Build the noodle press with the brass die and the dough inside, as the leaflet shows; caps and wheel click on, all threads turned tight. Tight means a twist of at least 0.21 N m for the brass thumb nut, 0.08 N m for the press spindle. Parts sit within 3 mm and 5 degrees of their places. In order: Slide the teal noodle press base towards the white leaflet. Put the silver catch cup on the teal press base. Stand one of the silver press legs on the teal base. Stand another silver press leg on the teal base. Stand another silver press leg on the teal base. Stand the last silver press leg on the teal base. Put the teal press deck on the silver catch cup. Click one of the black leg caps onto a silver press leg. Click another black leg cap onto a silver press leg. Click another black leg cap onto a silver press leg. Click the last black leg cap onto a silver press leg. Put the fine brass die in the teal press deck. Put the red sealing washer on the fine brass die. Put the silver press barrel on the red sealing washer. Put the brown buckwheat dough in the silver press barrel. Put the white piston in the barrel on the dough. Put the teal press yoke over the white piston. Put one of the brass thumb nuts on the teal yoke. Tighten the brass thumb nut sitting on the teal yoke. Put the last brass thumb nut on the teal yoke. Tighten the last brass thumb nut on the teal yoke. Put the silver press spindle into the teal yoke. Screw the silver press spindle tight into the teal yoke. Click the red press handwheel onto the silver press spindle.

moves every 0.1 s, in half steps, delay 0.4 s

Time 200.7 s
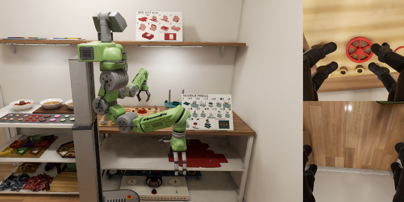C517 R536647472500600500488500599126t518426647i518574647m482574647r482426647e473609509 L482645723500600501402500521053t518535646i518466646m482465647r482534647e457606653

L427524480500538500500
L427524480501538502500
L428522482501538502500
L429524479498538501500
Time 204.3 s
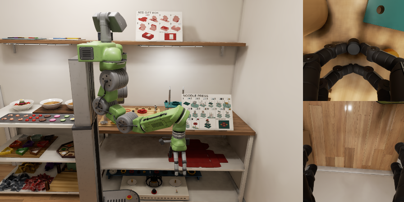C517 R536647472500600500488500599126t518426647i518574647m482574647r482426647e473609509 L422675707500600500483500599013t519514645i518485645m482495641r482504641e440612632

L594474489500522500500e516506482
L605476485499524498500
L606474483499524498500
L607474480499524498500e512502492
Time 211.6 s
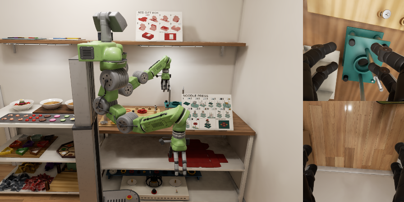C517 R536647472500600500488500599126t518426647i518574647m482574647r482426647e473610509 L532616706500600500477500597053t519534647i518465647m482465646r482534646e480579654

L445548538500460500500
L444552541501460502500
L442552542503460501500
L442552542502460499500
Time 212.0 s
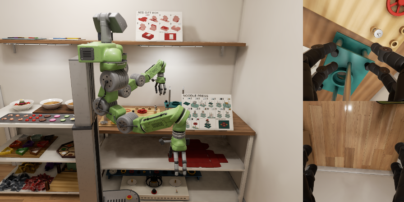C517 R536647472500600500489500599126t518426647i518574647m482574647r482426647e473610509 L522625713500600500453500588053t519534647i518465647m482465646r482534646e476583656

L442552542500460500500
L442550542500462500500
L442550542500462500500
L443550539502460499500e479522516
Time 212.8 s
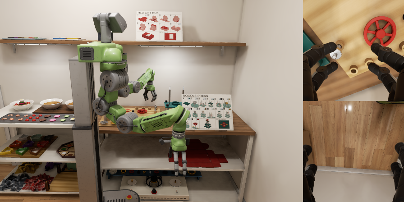C517 R536647472500600500488500599126t518426647i518574647m482574647r482426647e473610509 L498648732500600499411500545053t519534647i518465647m482465646r482534646e465599664

L453542532500460500500
L456540529500460500500
L459534525502464499500
L465528520503468501500
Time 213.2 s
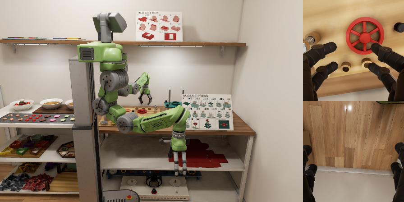C517 R536647472500600500488500599126t518426647i518574647m482574647r482426647e473610509 L487659740500600500402500518053t519534647i518465647m482465646r482534646e461604668

L481514511502480499500
hold
hold
hold
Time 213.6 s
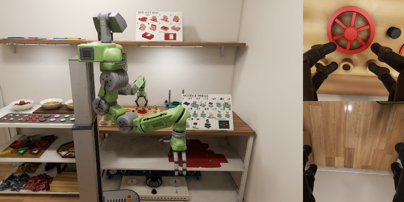C517 R536647472500600500488500599126t518426647i518574647m482574647r482426647e473610509 L479666745500600500400500494053t519534647i518465647m482465646r482534646e459605671

L499498498
hold
L500498500
hold
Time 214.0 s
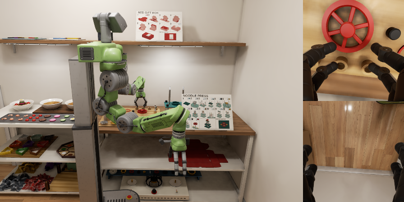C517 R536647472500600500488500599126t518426647i518574647m482574647r482426647e473610509 L478667746500600500401500488053t519534647i518465647m482465646r482534646e458606672

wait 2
B502499502
L499498498 B509496510
B519491520
B529486531
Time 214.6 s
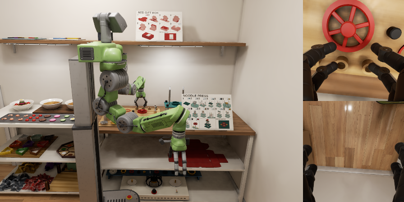C517 R536647472500600500488500599126t518426647i518574647m482574647r482426647e473610509 L478667747500600500401500488053t519534647i518465647m482465646r482534646e458606672

L507498495501500502500 B538482540
B546479548
B553476554
B558474560
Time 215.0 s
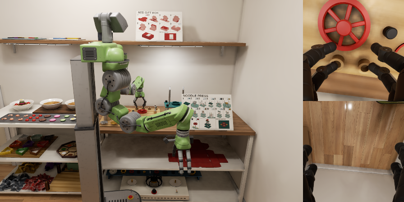C517 R543646475501600500485500599126t518426647i518574647m482574647r482426647e479610509 L475667747501600500401501484053t519534647i518465647m482465646r482534646e459606671

B560474563
B560474563
B560474562
B557475559
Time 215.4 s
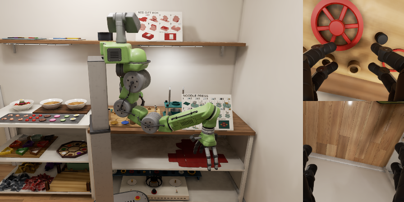C517 R578647485500600500471500596126t518426647i518574647m482574647r482426647e505610510 L471667745500600500405500470053t519534647i518465647m482465646r482534646e464606668

B551478554
B545480548
L496500500 B537483539
B528487530
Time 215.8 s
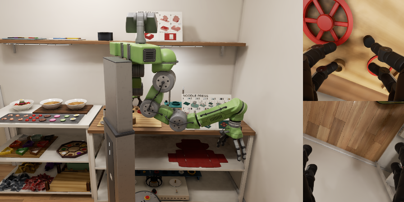C517 R617647507500600500454500589126t518426647i518574647m482574647r482426647e541610517 L464667742500600500412500453053t519534647i518465647m482465646r482534646e472606666

B518491519
B508496509
hold
hold
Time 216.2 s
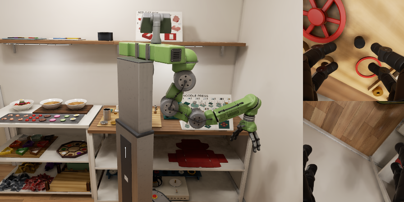C517 R644647528500600500442500581126t518426647i518574647m482574647r482426647e570609530 L460667740500600500419500441053t519534647i518465647m482465646r482534646e478606665

hold
hold
hold
hold
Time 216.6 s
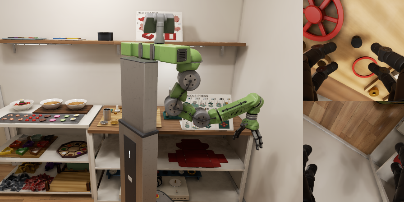C517 R646647530500600500440500580126t518426647i518574647m482574647r482426647e573609531 L459667739500600500420500440053t519534647i518465647m482465646r482534646e479606665

hold
hold
hold
hold
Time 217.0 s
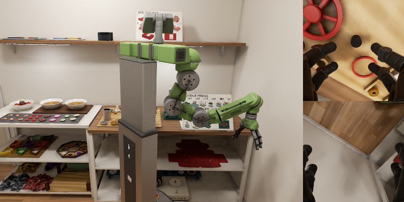C517 R646647531500600500440500580126t518426647i518574647m482574647r482426647e573610531 L459667740500600500420500440053t519534647i518465647m482465646r482534646e479606665

L494504497t499495500i500505500m500505500r500495500
L488510497t499489500i500511500m500510500r500490500
L490524497t500488500i500512500m500512500r500488500
L494534497t500488500i500512500m500511500r500489500
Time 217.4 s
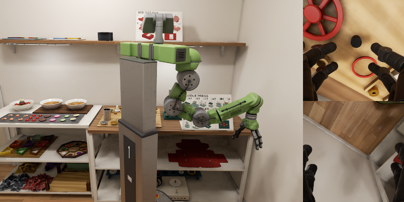C517 R646647530500600500440500580126t518426647i518574647m482574647r482426647e573610531 L459667739500600500420500440053t519534647i518465647m482465646r482534646e479606665

L498536498t500488500i500512500m500511500r500489500
L500530498t500490500i500512500m500511500r500489500
L500516498t500495500i500505500m500506500r500496500
Lt500500499i500500499m500504500r500496500
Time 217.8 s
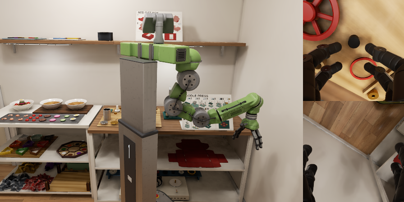C517 R646647531500600500440500580126t518426647i518574647m482574647r482426647e573610531 L457671739500600500420500440033t518524647i518475647m482475646r482525646e478607665

L500500498t500492497i500512496m500508497r500492497
L500498498t500478489i500531484m500526486r500473486
L502478498t500467481i500545471m500539473r500461474
L508456499t500467480i500546469m500534475r500466475
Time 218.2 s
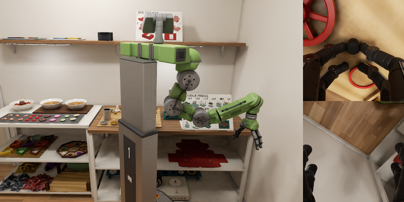C517 R646647530500600500440500580126t518426647i518574647m482574647r482426647e573610531 L457676739500600500420500440018t518516647i518482647m482485646r482515646e478608665

L530450499t500469482i500544471m500530479r500470479
L559456498t500471483i500543473m500528481r500471481
L584458500t500472484i500542474m500527482r500472482
L600456504t500472485i500541475m500527483r500473483
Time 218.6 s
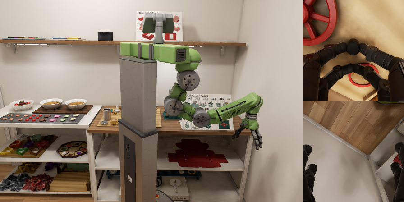C517 R646647531500600500440500580126t518426647i518574647m482574647r482426647e573610531 L457674740500600500420500440013t518513646i518484646m482495642r482505642e478608665

L608454507t500473485i500540476m500526484r500474483
L608456509
L607454511t500474486i500539477m500525484r500475484
L607454511498502498500
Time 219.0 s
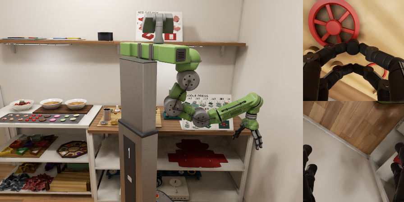C517 R646647530500600500440500580126t518426647i518574647m482574647r482426647e573610531 L474664740499600501420500440013t518513646i518484646m482495642r482505642e485607664

L607454511
L607454511
L608454509
L606456506
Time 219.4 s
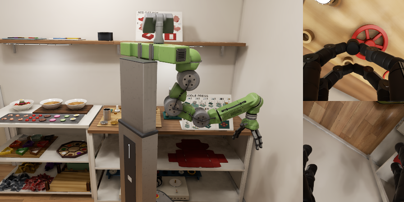C517 R646647530500600500440500580126t518426647i518574647m482574647r482426647e573610531 L497655743500600500420500440013t518513646i518484646m482495642r482505642e495603666

L606456504
L608456503i500538478m500524485r500476485e554460519
L611462499502502500500e557462518
L611470495e557466514
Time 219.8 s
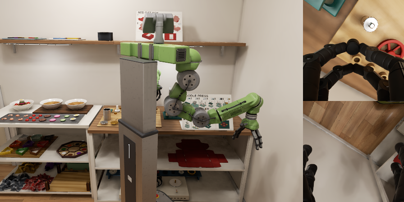C517 R646647530500600500440500580126t518426647i518574647m482574647r482426647e573610531 L519645745500600500419500441013t518513646i518484646m482495642r482505642e505597671

L613476491
L612476489
L606480482
L600486480
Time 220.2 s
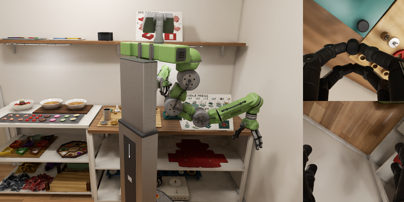C517 R646647530500600500440500580126t518426647i518574647m482574647r482426647e573610531 L543638745499600500419499441013t518513646i518484646m482495642r482505642e517590674

L587508478500502498500
L574532479
L558546482
L544542486
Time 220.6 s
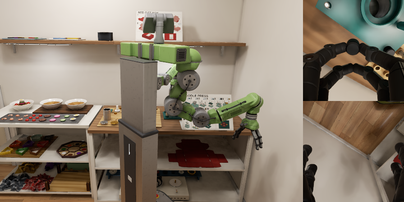C517 R646647530500600500440500580126t518426647i518574647m482574647r482426647e573610531 L565635743499600500419499441013t518513646i518484646m482495642r482505642e529583676

L521526490
L507508495
hold
hold
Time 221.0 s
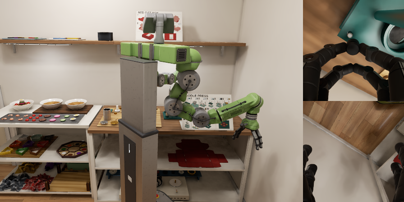C517 R646647530500600500440500580126t518426647i518574647m482574647r482426647e573610531 L578641740499600500419499442013t518513646i518484646m482495642r482505642e535583675

hold
hold
L494502497
L492504497
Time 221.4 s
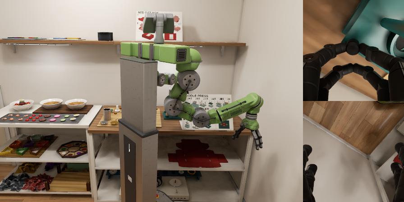C517 R646647530500600500440500580126t518426647i518574647m482574647r482426647e573610531 L580644739500600500419500442013t518513646i518484646m482495642r482505642e537584675

L492508497
L496510498
L498514498t500475487
L498518498
L498528498502500498500
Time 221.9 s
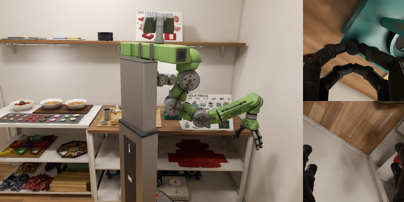C517 R646647530500600500440500580126t518426647i518574647m482574647r482426647e573610531 L579645739500600500419500442013t518513646i518484646m482495642r482505642e536585675

L498538498
L496542498
L496552496t500473486i500538478m500525484r500475484
L496552498t500472485i500539477m500527483r500474483
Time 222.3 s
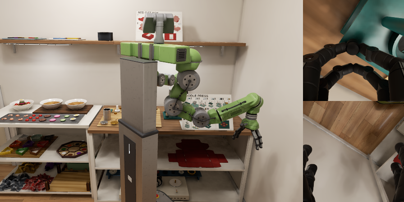C517 R646647530500600500440500580126t518426647i518574647m482574647r482426647e573610531 L579648739500600500418500442013t518513646i518484646m482495642r482505642e536586674

L496548498t500470483i500542474m500529480r500471480
L496534498t500469482i500545471m500531478r500469478
L496516498t501468481i500546469m500533476r500467476
L496502498t501467480i500547468m500533475r500467475
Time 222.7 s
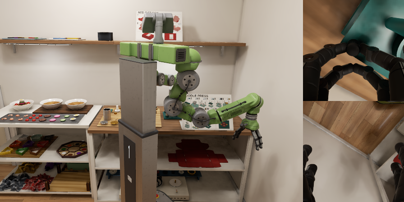C517 R645647529500600500440500580126t518426647i518574647m482574647r482426647e573610531 L579650739502600502419503442013t518513645i518484645m482495642r482505642e536585675

L496492498
L496490498t500467480i500546469m500533476r500467476
hold
Lt499468481i500545470m500531477r500468477
